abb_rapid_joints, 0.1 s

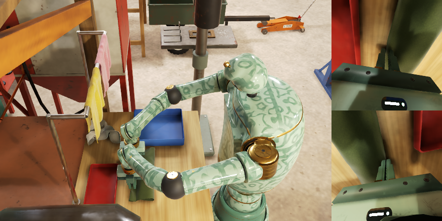R joints 77 7 -79 64 103 -106 -1, 547 -32 15, -1 1 -100, 100 0 -1, 2. L joints 91 18 -105 73 115 -86 -9, 546 102 14, -1 0 -100, -100 0 1, 10. Torso joints 330. Base. Camera 403 972 1235, -1 -75 -66, -100 1 0
T_ROB_R: MoveAbsJ [76.6,7.5,-79.2,63.9,102.5,-106.1,-1.5], vmax, fine, tool0;
T_ROB_R: g_MoveTo 1.8;
T_ROB_L: MoveAbsJ [91.3,18.2,-104.9,73.0,114.9,-86.0,-9.5], vmax, fine, tool0;
T_ROB_L: g_MoveTo 10.1;
Set_torso [330.1];
Set_base [0.0,0.0,0.0];

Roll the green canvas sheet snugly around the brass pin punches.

T_ROB_R: MoveAbsJ [75.0,10.5,-76.7,66.9,102.0,-102.6,-4.2], vmax, fine, tool0;
T_ROB_R: g_MoveTo 0.0;
T_ROB_L: MoveAbsJ [91.2,18.0,-104.8,72.4,115.1,-86.2,-9.8], vmax, fine, tool0;
T_ROB_L: g_MoveTo 14.1;
Set_base [0.1,0.0,0.0];
